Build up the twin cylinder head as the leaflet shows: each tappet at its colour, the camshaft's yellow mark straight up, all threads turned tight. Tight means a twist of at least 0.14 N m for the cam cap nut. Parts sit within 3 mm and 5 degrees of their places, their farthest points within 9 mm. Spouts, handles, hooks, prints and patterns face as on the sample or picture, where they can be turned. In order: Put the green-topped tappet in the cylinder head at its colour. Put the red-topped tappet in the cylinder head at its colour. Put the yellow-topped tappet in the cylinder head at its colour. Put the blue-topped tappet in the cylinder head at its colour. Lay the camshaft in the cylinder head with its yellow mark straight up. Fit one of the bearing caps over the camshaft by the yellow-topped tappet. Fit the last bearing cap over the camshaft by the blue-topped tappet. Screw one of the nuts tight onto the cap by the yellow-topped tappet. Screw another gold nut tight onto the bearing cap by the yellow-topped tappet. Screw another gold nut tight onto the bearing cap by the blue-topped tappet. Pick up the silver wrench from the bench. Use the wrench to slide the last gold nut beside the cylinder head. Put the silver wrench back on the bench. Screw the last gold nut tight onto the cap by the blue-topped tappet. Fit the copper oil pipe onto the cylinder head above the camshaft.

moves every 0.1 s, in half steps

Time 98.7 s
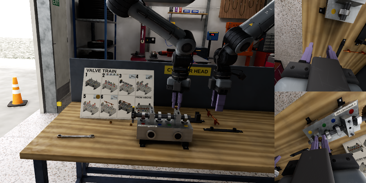C517 R549584468499600500405500531012e488477450 L588578456500600500504500600046e646460454

R514514501
R504506500500498498500
hold
hold
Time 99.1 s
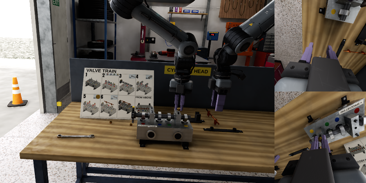C517 R550586468500600500404500529012e489477451 L588578456500600500504500600046e646460454

hold
hold
R500502498
R500504498
R500504498
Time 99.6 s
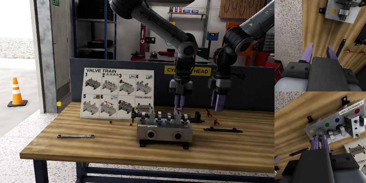C517 R550586468500600500404500529012e489478451 L588578456500600500504500600046e646460454

R500506498
R500508498
R500510500
R500510500
